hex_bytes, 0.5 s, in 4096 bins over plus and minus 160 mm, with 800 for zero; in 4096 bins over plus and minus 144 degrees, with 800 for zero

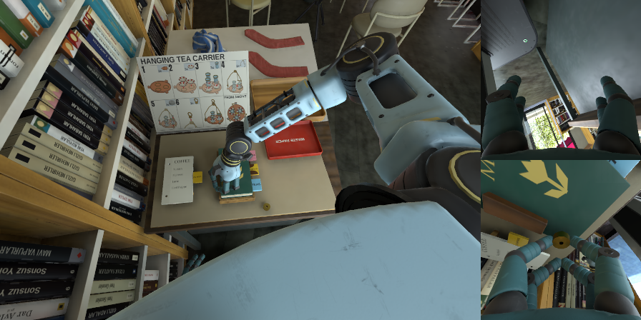R -64 642 270, -27 94 -19, 59 1 -81, 19, tips 19 -17 131, 19 19 131, -19 6 127, -19 -6 127. L -137 880 11, 52 66 54, -30 -46 84, 112, tips 19 66 131, 19 -66 131, -19 -66 131, -19 66 131. Base. Head -27 60. Camera 1530, 0 87 50, 100 0 0

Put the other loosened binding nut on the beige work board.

7D076E6C98548028EDF4A800800800800800800800800800800800800800800800800800800000800800800800800800800800800800800800800800800800800
